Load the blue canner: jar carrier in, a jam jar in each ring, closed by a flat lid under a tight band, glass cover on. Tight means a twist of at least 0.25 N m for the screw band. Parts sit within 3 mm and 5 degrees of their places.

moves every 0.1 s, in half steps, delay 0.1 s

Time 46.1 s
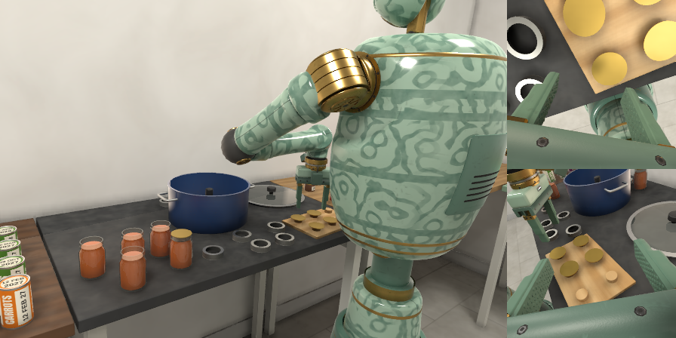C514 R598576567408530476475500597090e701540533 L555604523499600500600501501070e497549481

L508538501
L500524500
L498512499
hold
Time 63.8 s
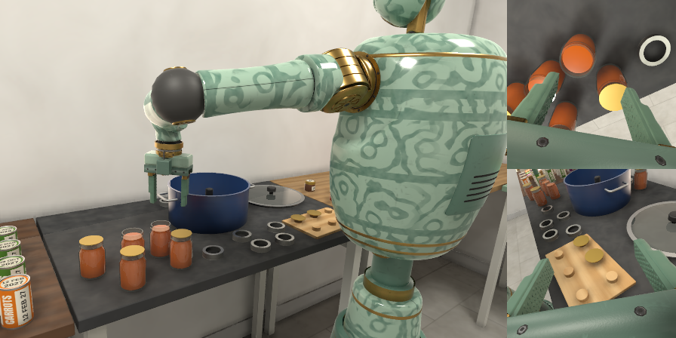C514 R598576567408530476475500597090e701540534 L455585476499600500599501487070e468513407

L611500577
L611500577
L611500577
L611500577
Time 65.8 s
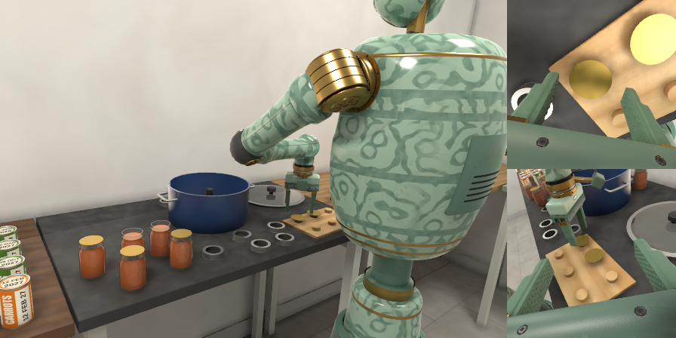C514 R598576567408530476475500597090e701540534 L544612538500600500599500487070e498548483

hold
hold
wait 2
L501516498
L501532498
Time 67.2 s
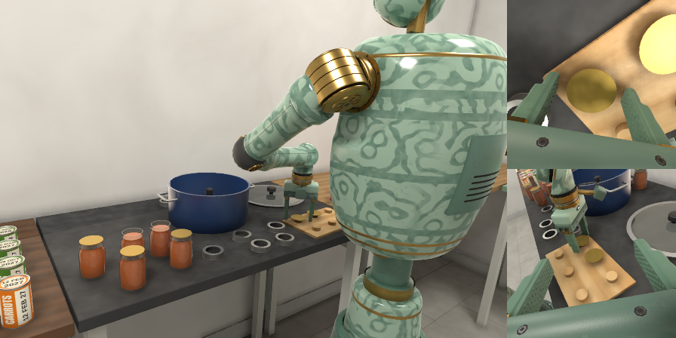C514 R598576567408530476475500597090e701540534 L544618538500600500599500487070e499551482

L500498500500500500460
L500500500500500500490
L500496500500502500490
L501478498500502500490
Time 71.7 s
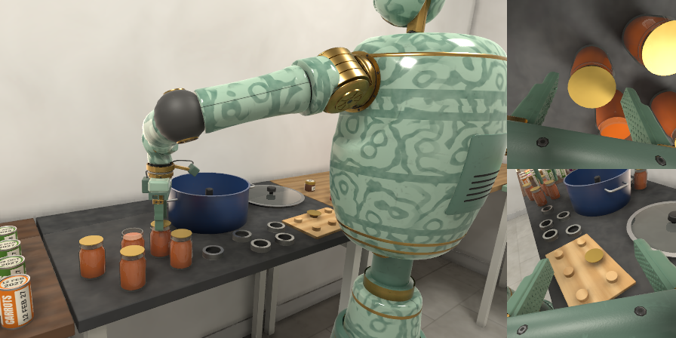C514 R598576567408530476475500597090e701540533 L443600474500600500513500401070e468521410

L503488499500498500500
L503468499
L512448507500492500500
L529432520500486500500
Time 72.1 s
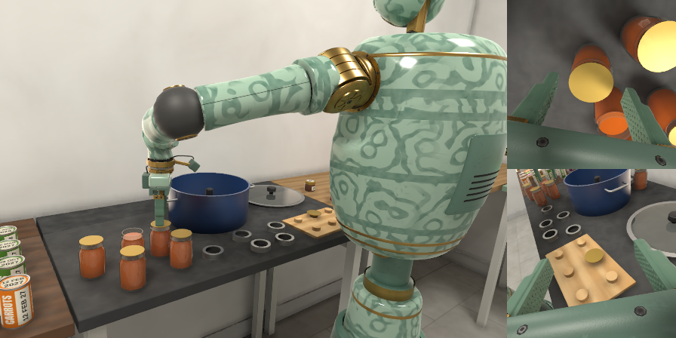C514 R598576567408530476475500597090e701540533 L445594474500600500516500401070e468518409

L554434537500480500500
L580448554501476498500
L599468566499474497500
L605486571498472499500
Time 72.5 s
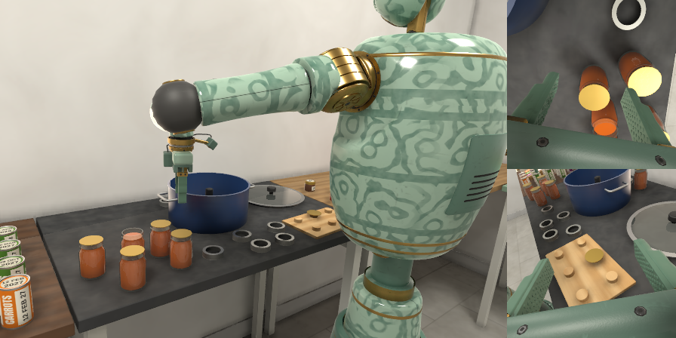C514 R598576567408530476475500597090e701540533 L461582485500600500533500405070e466518413

L606498573500470500500
L606504573501468498500
L609508572501466498500
L607510571500466500500
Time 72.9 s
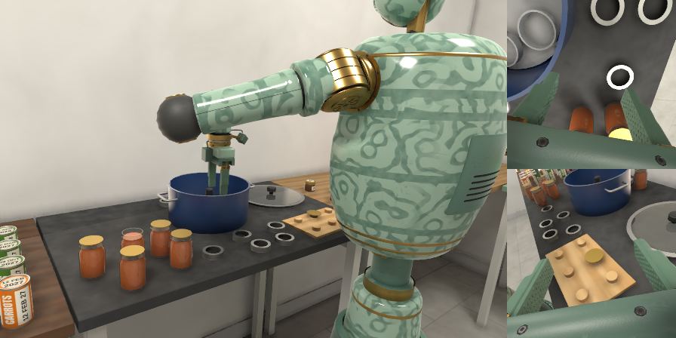C514 R598576567408530476475500597090e701540534 L484583501500600500554500416070e465526431

L607510571500464500500
L607510571501464498500
L607510571501464498500
L608510570501464498500
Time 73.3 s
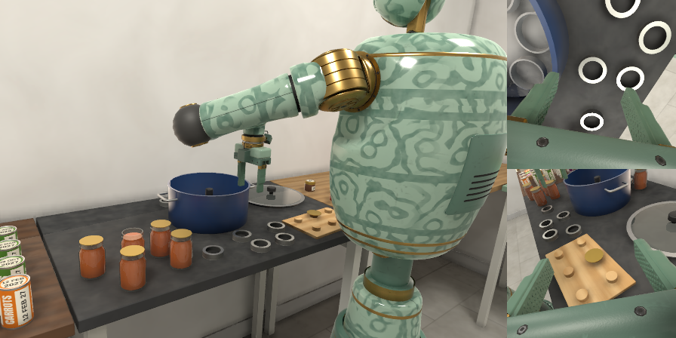C514 R598576567408530476475500597090e701540534 L507586517500600500574500433070e470531455

L607510571502464501500
L607510571502464501500e559516604
L607514571501466498500e569518597
L605518571501468498500e578516590
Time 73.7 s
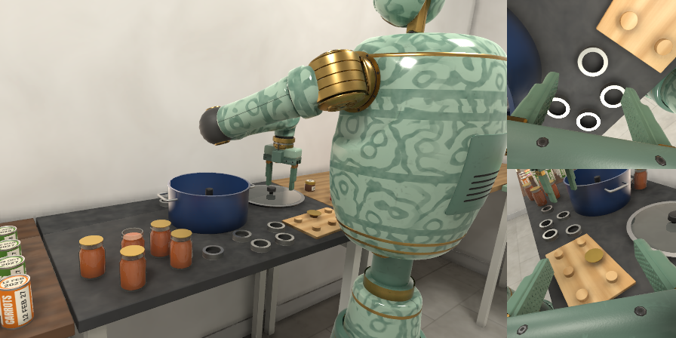C514 R598576567408530476475500597090e701540534 L531588532500600499589500455070e483534479

L603524570503470499500e586516580
L602536567503472499500e595522569
L590552560501474498500
L573570549501476498500
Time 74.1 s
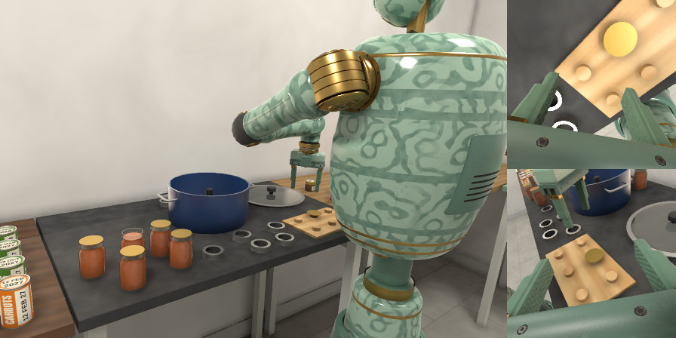C514 R598576567408530476475500597090e701540534 L553596547500600499597500475070e503538495

L547574532503480499500
L522564515503484499500
L507546505503490499500
L500530500
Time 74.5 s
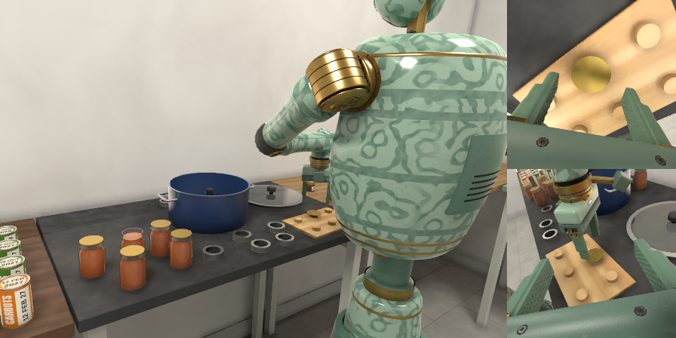C514 R598576567408530476475500597090e701540534 L560610552500600500599500486070e515544496

L496518498
hold
hold
hold
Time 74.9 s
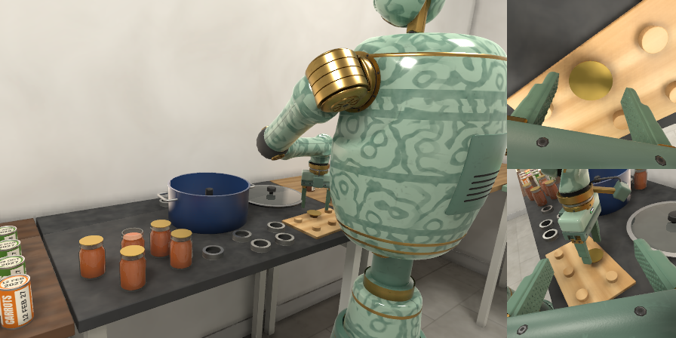C514 R598576567408530476475500597090e701540534 L560612551500600500599500486070e515545496

L500516500
L500532500
L501530498500498500500
L498518499
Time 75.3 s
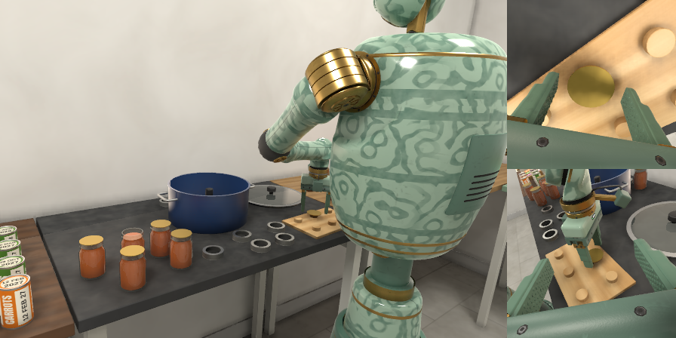C514 R598576567408530476475500597090e701540534 L560617551500600500599500487070e517548495

L500508500
hold
hold
hold
L500498500500500500460
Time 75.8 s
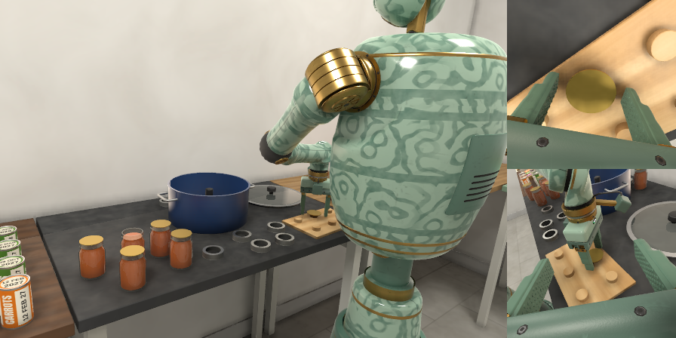C514 R598576567408530476475500597090e701540534 L560618552500600500599500487070e517548495

L500498500500500500460
L500498500500500500460
L500500500500500500490
L499488497500500500490
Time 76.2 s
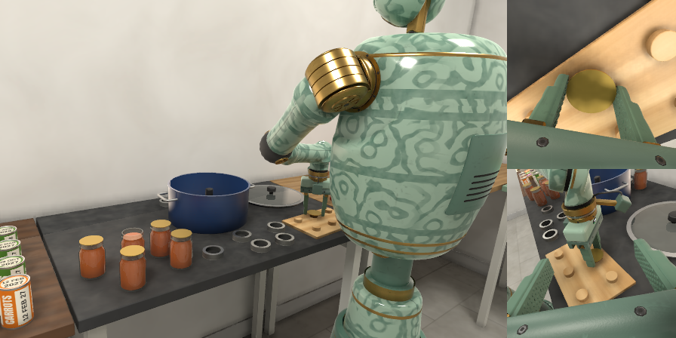C514 R598576567408530476475500597090e701540534 L560618552500600500599500487050e517548495

L499468497500500500490
L490440494
L475416481
L451408465
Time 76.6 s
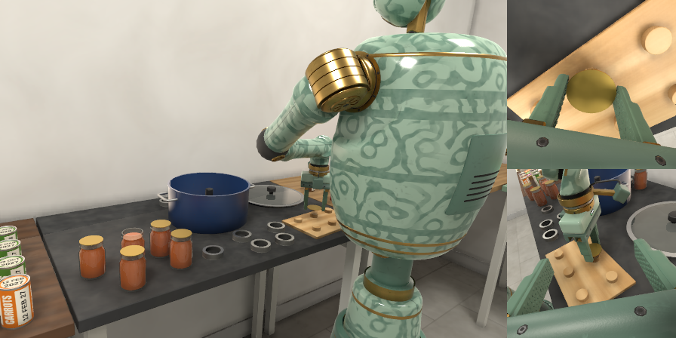C514 R598576567408530476475500597090e701540533 L558609551500600501599500487050e510543495

L427418447
L410436435
L400454427
L396468426
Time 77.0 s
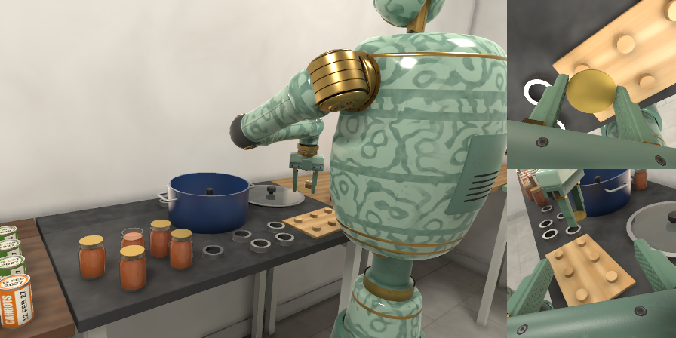C514 R598576567408530476475500597090e701540533 L542592539500600501599500487050e488535484

L393476422e417482406
L392480422
L392484422
L391486423
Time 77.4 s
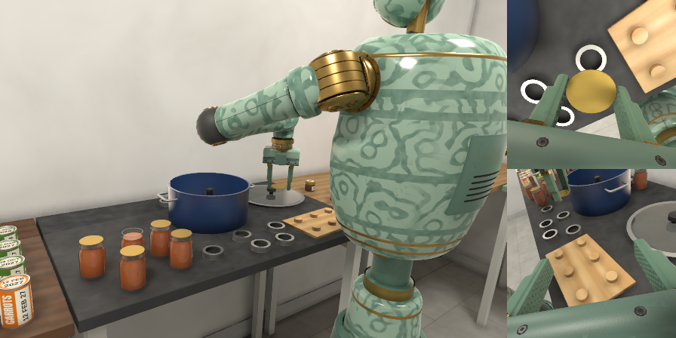C514 R598576567408530476475500597090e701540533 L518587523500600501599500487050e472531462

L393486422
L393486422
L393486422
L393484422
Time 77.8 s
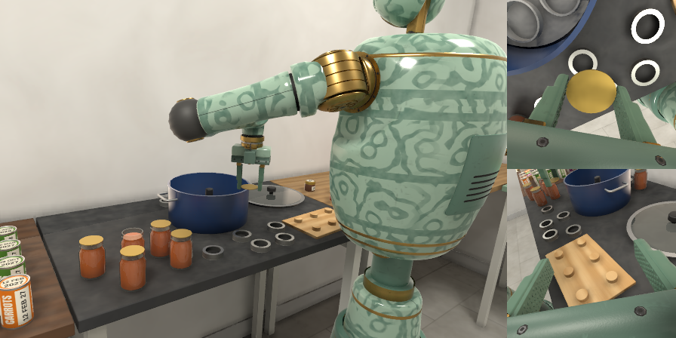C514 R598576567408530476475500597090e701540533 L495584506500600500599500487050e465524437

L391484423
L393486424
L393484424
L393484424
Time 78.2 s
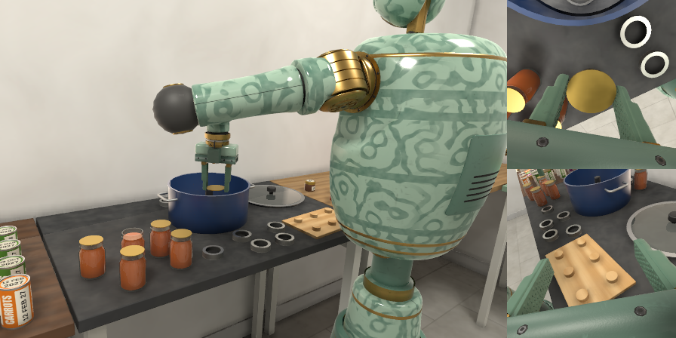C514 R598576567408530476475500597090e701540533 L471581489500600500599500487050e465516415

L394486425
L393490424
L395498423
L400508427
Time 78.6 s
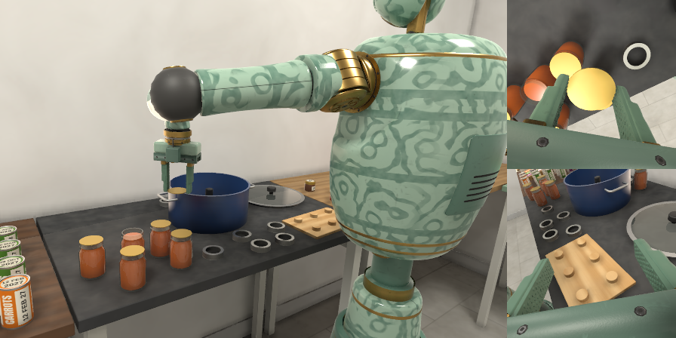C514 R598576567408530476475500597090e701540533 L448578473501600500599499487050e468510404

L408524435
L429536452
L461544473
L487540490
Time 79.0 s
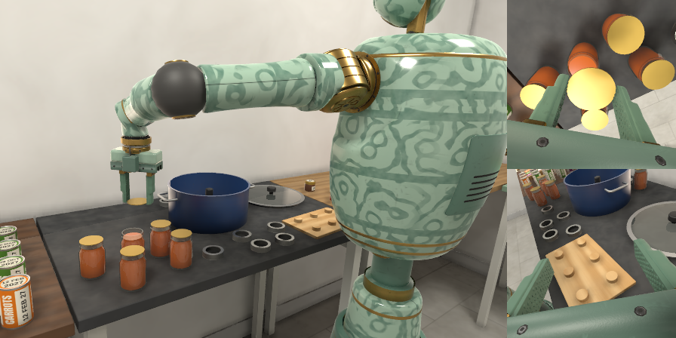C514 R598576567408530476475500597090e701540534 L430584460501600500599499487050e469510403

L499530497
L500516500
hold
hold
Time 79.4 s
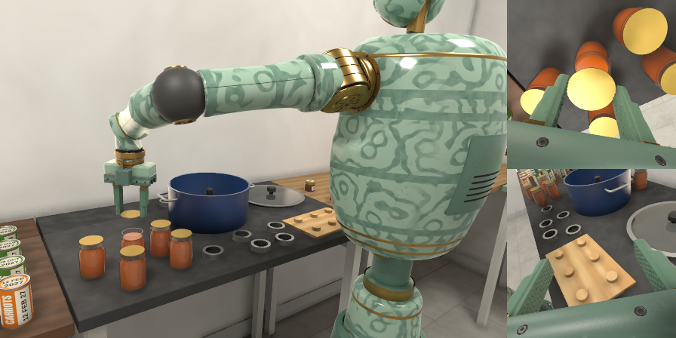C514 R598576567408530476475500597090e701540534 L429590460500600500599500487050e469512403

hold
hold
L502522501
L501544503
L501544503
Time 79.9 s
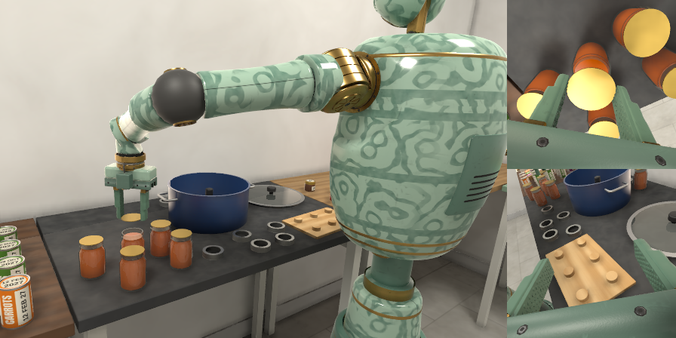C514 R598576567408530476475500597090e701540534 L429594460500600500599500487050e468514405

L502532501
L500522500
L500512500
hold
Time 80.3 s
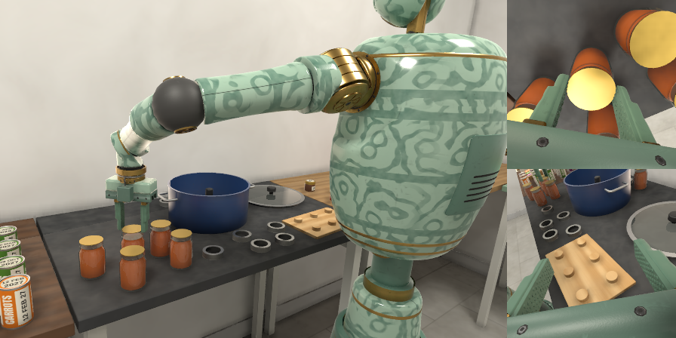C514 R598576567408530476475500597090e701540534 L429600460500600500599500487050e468516406

hold
L501500498
hold
L500500500500500500520
L500498500
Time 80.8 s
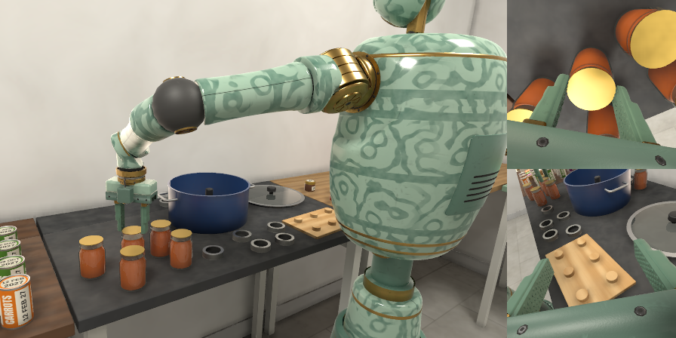C514 R598576567408530476475500597090e701540534 L429600460500600500599500487051e468516406

hold
hold
L500496500
L504478502500498500500
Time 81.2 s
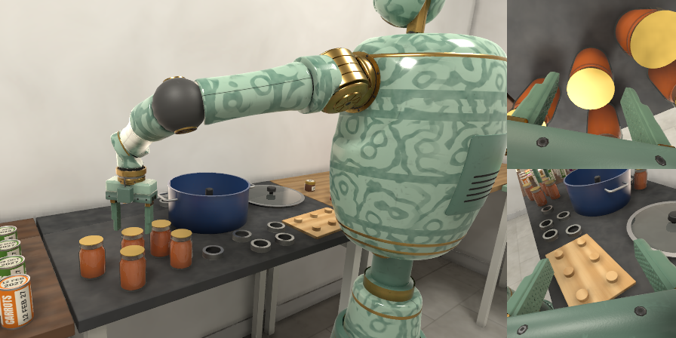C514 R598576567408530476475500597090e701540534 L429600460500600500599500487070e468516406

L510458506500494500500
L538446524500484500500
L568442545500474500500
L588448559500468500500
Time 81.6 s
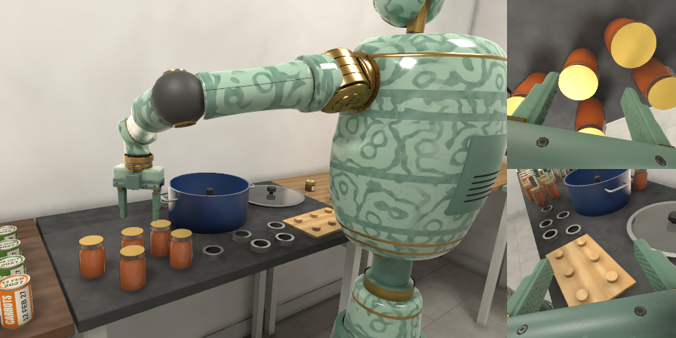C514 R598576567408530476475500597090e701540534 L437589465500600500600500499070e469512404

L601458569500462500500
L609466572499460497500
L611472573499458497500
L612478575501458498500
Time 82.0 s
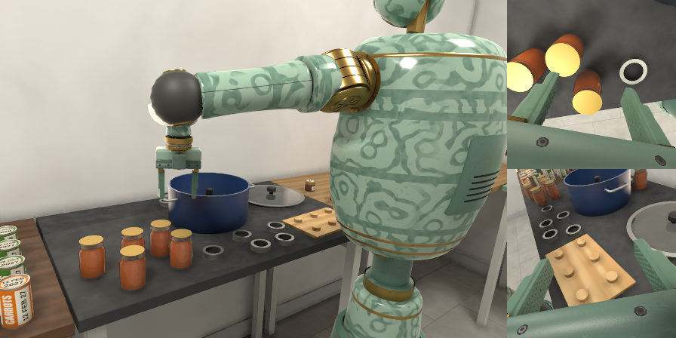C514 R598576567408530476475500597090e701540534 L460581480499600500596501528070e467514410

L614486576501460498500
L613504574501462498500e487528585
L605526571500466500500
L591556563500474500500
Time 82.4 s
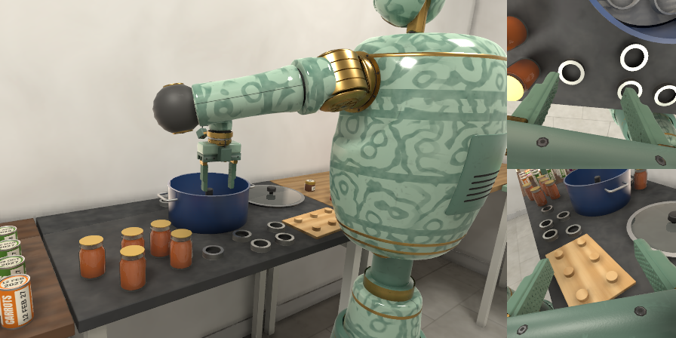C514 R598576567408530476475500597090e701540534 L484582497499600500584501554070e464521428

L575584550501482498500
L553606534
L531614519503496499500
L514596508
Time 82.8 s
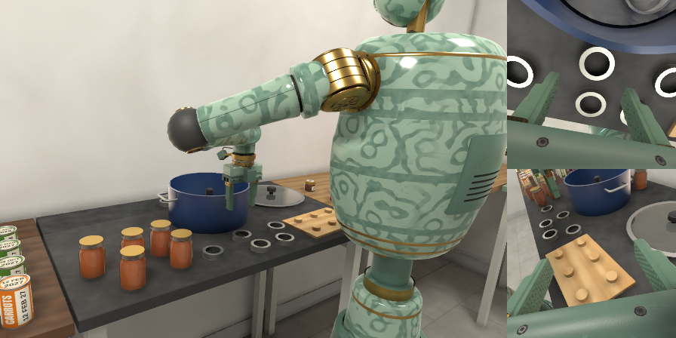C514 R598576567408530476475500597090e701540534 L497603505500600499579500561070e469535440

L504568502
L501542498
L499524497
L498512499
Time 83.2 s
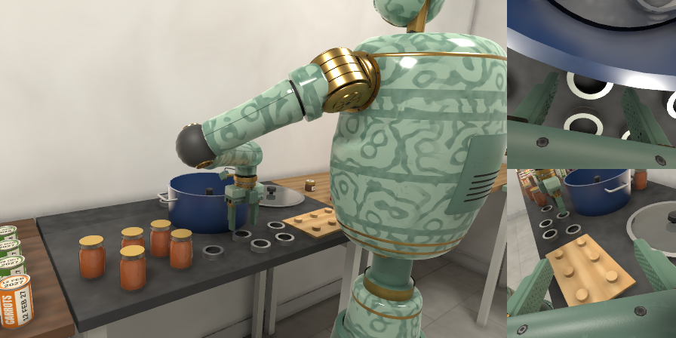C514 R598576567408530476475500597090e701540533 L497614505500600500579500561070e471540440

hold
hold
hold
L501516498
L500532500
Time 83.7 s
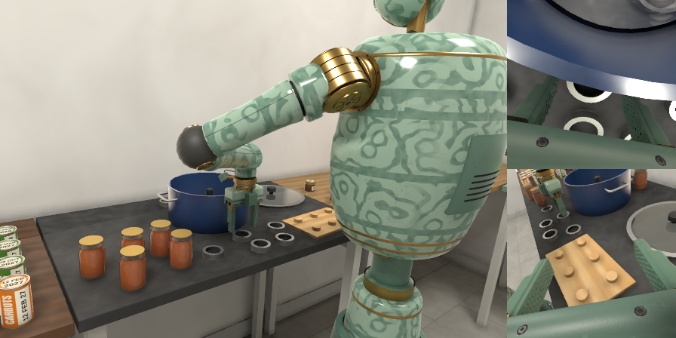C514 R598576567408530476475500597090e701540533 L497615505500600500579500561070e472541440

L500530500
L500518500
hold
hold
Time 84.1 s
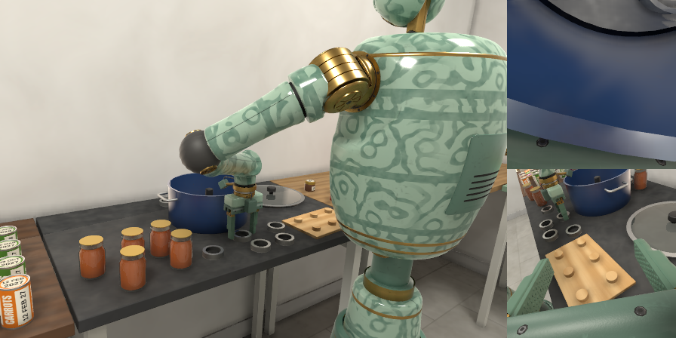C514 R598576567408530476475500597090e701540533 L497621505500600500579500561070e473543441

hold
L498500499500500500460
L500500500500500500460
L500500500500500500460
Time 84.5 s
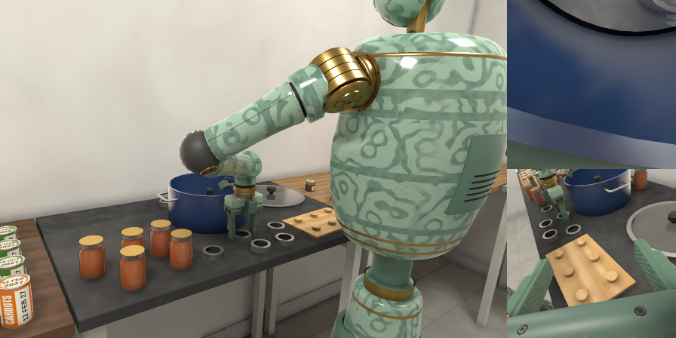C514 R598576567408530476475500597090e701540533 L497621505500600500579500561058e473543441

L500500500500500500490
L500488500500500500490
L500466500500500500490
L497432497
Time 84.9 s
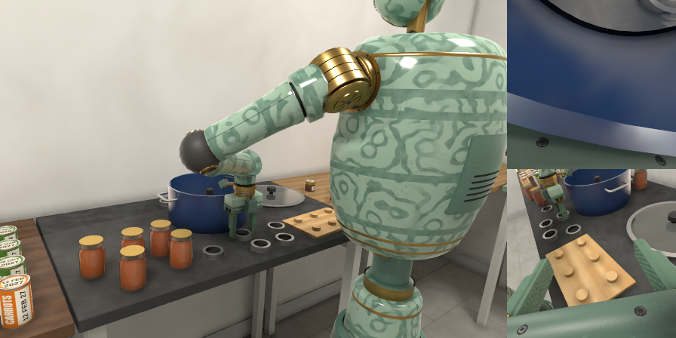C514 R598576567408530476475500597090e701540533 L497617505500600500579500561058e472542440

L493400495
L483380489
L467376480498498499500
L448392468498482499500
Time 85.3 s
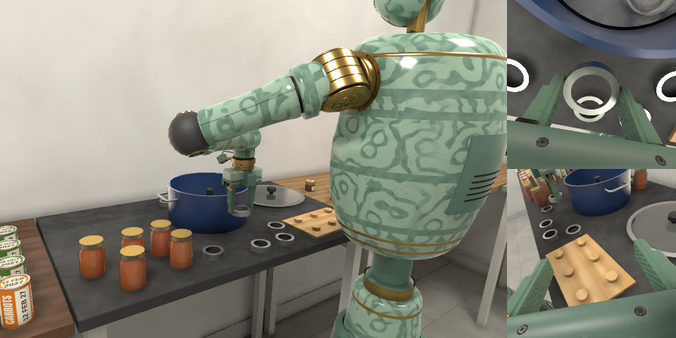C514 R598576567408530476475500597090e701540533 L493593503500600501579500561058e466529436

L427420455498454499500
L407450443498428499500
L390472436500412500500
L383486431500404500500
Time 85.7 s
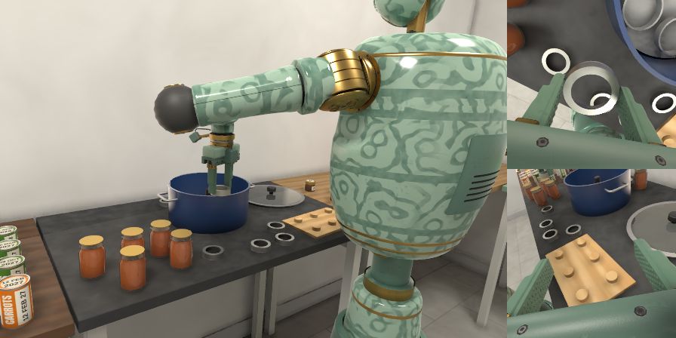C514 R598576567408530476475500597090e701540533 L474581492500600500541500591058e464517420

L383492431500398500500
L389504433500398500500
L399524440499406502500
L424538454499420502500
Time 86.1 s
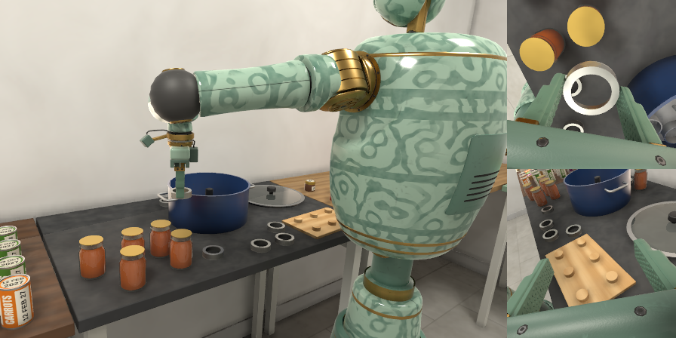C514 R598576567408530476475500597090e701540533 L449582477501600500467500594058e467512409

L457548474499440502500
L482546491499462502500
L496532498
L502516501502498501500
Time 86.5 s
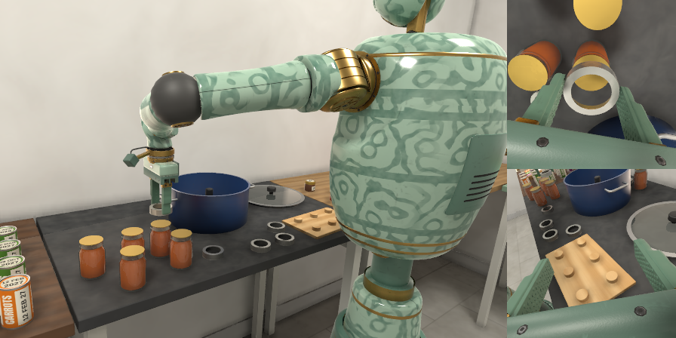C514 R598576567408530476475500597090e701540533 L443591474500600500439500579058e467514409

hold
L503500499500500500500
hold
hold
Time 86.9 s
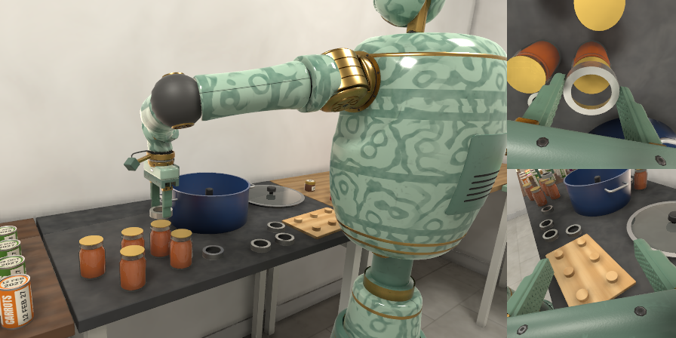C514 R598576567408530476475500597090e701540534 L444592474500600500439500579058e467514409

L500500500
L500504500
L500520500
L500538500501500498500
L498536499
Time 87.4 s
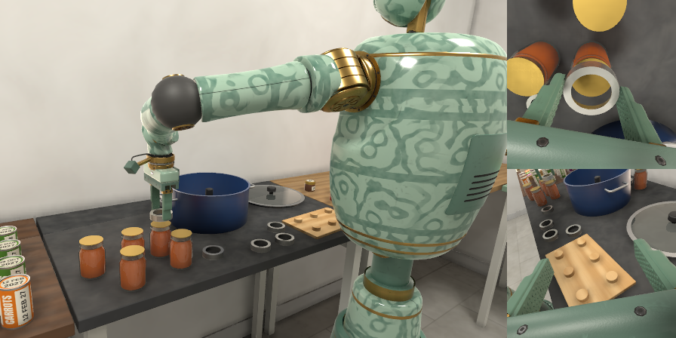C514 R598576567408530476475500597090e701540533 L444597474501600500439500579058e467516410

L500522500
L500508500500500500500
L501502498
hold
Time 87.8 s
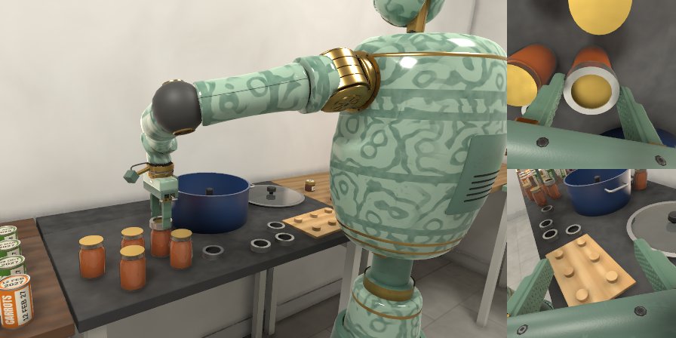C514 R598576567408530476475500597090e701540533 L443600474501600500439500579058e467517411

hold
L501502498500528500500
L501504498500560500500
L500502500500584500500
